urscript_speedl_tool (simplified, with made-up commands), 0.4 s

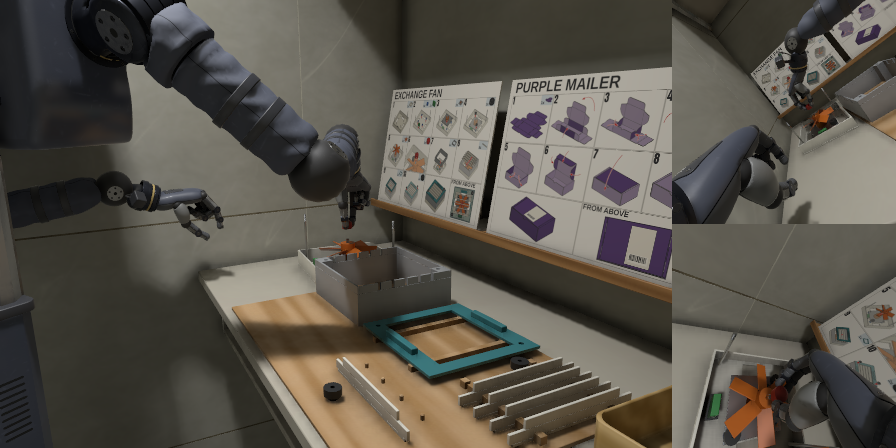R 18 265 1204, 0 100 -1, 21 1 98, 16, tips 15 32 124, 24 63 125, 6 62 125, -11 42 56, -22 42 51. L -288 260 1145, 46 85 26, -74 53 -42, 12, tips 15 -28 124, 15 -66 125, 6 -44 74, -10 -40 66, -21 -40 59. Base. Camera 1189, -1 22 98, 100 3 0

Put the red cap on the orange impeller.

right: speedl(in_tool([0.002, 0.008, 0.043, 0.00, 0.00, -0.02]), a=5)
right: rq_move(254)
right: set_thumb([0.000, 0.000, 0.000])
right: set_index([0.000, 0.000, 0.000])
right: set_middle([0.000, 0.000, 0.000])
right: set_ring([0.000, 0.000, 0.000])
right: set_little([0.000, 0.000, 0.000])
left: speedl(in_tool([0.000, 0.000, 0.000, 0.00, 0.00, 0.00]), a=5)
left: rq_move(224)
left: set_thumb([0.000, 0.000, 0.000])
left: set_index([0.000, 0.000, 0.000])
left: set_middle([0.000, 0.000, 0.000])
left: set_ring([0.000, 0.000, 0.000])
left: set_little([0.000, 0.000, 0.000])
set_base([0.000, 0.000, 0.000])
